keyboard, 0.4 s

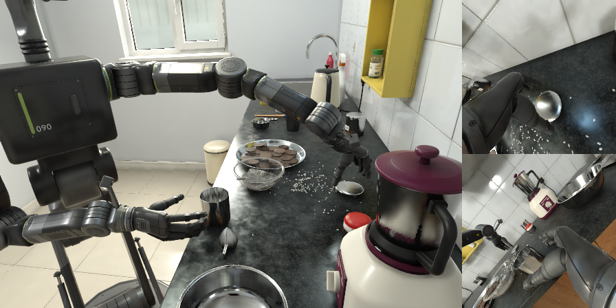R -130 431 621, 80 9 60, 60 0 -80, 96, tips 15 -11 124, 22 104 124, 4 104 126, -12 105 122, -28 102 104. L 326 452 756, 0 100 1, -94 1 -34, 96, tips 15 10 124, 21 -102 125, 4 -103 125, -13 -104 122, -28 -100 104. Camera 1410, -3 42 91, 100 6 0

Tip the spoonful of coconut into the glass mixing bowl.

R> d20 f4 w10 L> f11 x9 thumb 0 -2 0 index 0 5 0 middle 0 3 0 ring 0 2 0 little 0 3 1
